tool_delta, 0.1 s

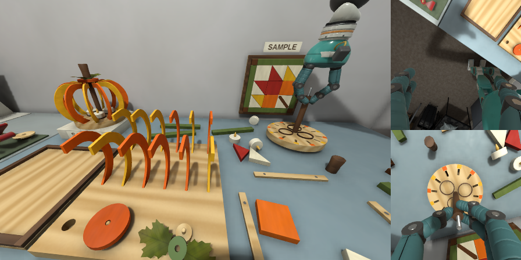R 343 106 393, -1 100 0, -94 0 34, 4, tips 0 -12 144, 12 8 146, -12 10 146. L -417 -82 -76, 0 100 0, 90 0 43, 126, tips 0 75 145, 12 -74 147, -12 -74 147. Base. Head -25 29. Camera 235, 0 48 88, 100 0 0

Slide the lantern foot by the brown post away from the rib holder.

R500500499500500500496t500514494i500491496m500486494 L500500500 B500500500
